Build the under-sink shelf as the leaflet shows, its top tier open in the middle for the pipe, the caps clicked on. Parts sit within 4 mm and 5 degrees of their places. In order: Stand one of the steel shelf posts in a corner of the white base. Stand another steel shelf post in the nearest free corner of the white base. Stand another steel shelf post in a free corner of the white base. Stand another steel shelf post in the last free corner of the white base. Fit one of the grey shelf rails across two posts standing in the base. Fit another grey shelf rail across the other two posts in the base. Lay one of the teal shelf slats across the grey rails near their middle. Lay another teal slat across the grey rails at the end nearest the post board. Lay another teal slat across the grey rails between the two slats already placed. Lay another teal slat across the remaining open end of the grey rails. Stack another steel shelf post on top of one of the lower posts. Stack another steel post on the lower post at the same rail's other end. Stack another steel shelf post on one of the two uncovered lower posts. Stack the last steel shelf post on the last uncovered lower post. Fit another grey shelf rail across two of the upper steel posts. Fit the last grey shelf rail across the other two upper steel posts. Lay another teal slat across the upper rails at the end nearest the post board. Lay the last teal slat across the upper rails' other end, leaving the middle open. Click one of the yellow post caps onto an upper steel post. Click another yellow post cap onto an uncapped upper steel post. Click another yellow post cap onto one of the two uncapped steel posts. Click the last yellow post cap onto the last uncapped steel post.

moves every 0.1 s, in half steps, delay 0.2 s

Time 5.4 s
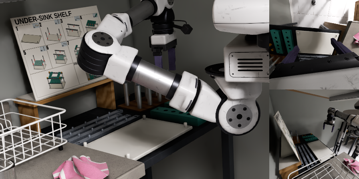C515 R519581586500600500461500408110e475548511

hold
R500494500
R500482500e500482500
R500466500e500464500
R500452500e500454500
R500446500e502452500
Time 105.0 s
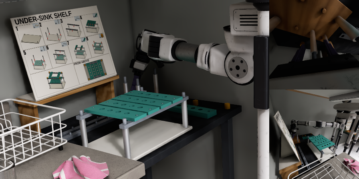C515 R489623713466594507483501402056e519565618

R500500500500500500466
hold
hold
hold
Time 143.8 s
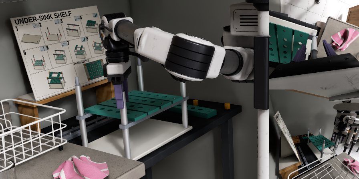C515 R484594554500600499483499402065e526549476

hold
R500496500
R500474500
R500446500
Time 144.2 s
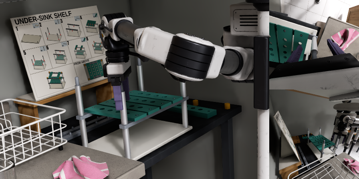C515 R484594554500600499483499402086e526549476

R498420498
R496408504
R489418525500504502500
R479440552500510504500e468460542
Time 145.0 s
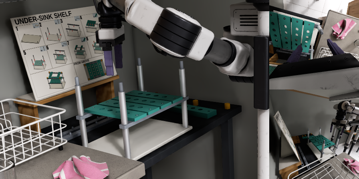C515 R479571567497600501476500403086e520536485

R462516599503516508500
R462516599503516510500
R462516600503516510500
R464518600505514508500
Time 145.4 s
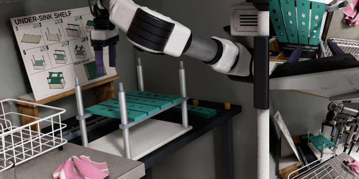C515 R471574588492600503464500407086e507535501

R464518600505516508500
R462516599505516508500
R462516600505516508500
R462516600505516508500
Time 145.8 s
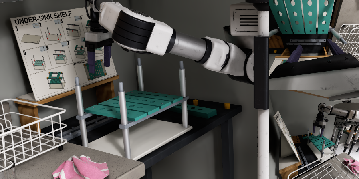C515 R463577609487599507454500411086e497537518

R462518600505516508500
R462518599505514508500
R462516600505514508500
R464516596505514508500
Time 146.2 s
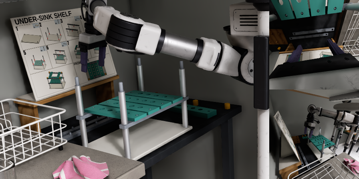C515 R455580630484598511444500417086e491540536

R470514580505514508500
R476510559505510506500
R487506532
R495502511
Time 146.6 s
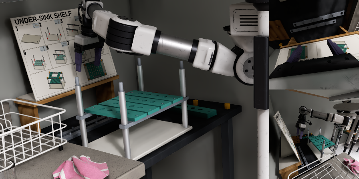C515 R449583649481597516436500423086e489543554

hold
hold
hold
R500502500
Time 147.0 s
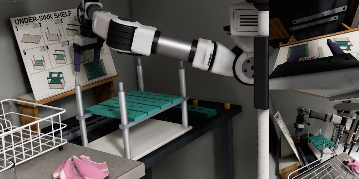C515 R448583652480597517435500424086e489544558

R500510502e502496498
R499534508500502502500e500496504
R500566516e501500506
R500600518e499506508
R501620512e499506508
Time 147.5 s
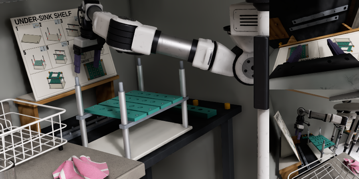C515 R447586652480596517435500424086e490544558

R500628502e501504506
R501624494e499508508
R501606486e498506504
R501578486e500502502
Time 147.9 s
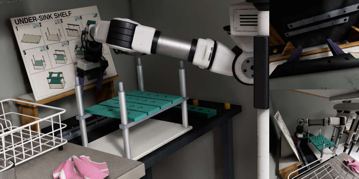C515 R447610655479596517435499424086e489545560

R501544488
R502516496
hold
hold
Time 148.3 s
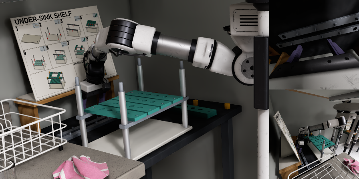C515 R447627653479596517435499424086e489546561

R500500500
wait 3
R498508500
R492530505502498498500e499510512
R489548509
R493540509
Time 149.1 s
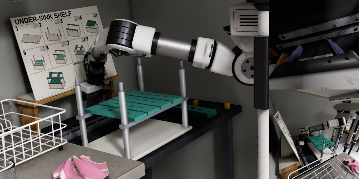C515 R447628653479596517435499424086e489547561

hold
hold
R500498498
hold
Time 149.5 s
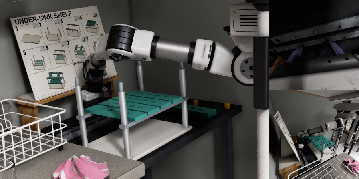C515 R445635654480596518435501424086e489550564

R500502500500500500460
R500500500500500500460
R500500500500500500460
hold
hold
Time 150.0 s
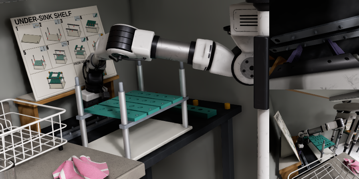C515 R445635654480596518435501424086e489550564

R500500500500500500460
R500500500500500500490
R500500500500500500490
R500492500500500500490
R500480500
R500454500
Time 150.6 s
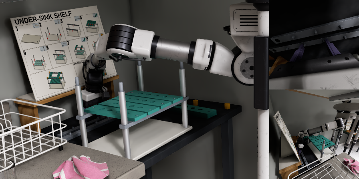C515 R445635654480596518436501424072e489550564

R500422500
R498396500e509462487
R500386502e506472485
R502386498e502486480
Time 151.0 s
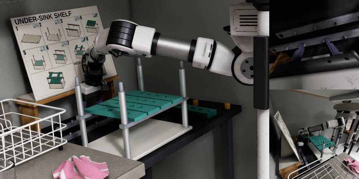C515 R445626654480596518435501424072e490546562

R505388491e498494480
R512392479e499492470
R523398465e498496458
R533408450e500490446
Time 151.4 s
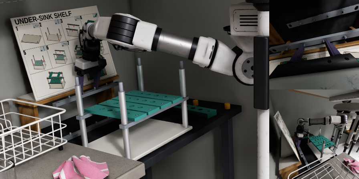C515 R446602653480596518435501424072e490542558

R544420437e501492434
R551432426e504494425
R556444420e510492419
R562454417e510504419
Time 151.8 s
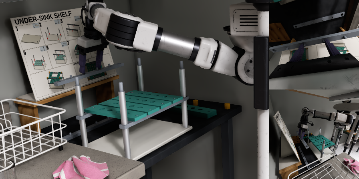C515 R453582643480596518436501424072e490540546

R561456415e512506420
R554468424
R544488439
R530502463
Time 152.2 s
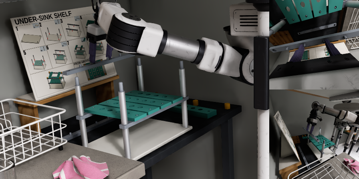C515 R465571626479596518435501424072e493540529

R514506482
R505504493
hold
hold
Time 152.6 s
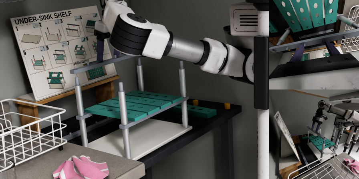C515 R472569616480596518435500424072e495539520

hold
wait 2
R500502500
R500506498
R500510498500498502500
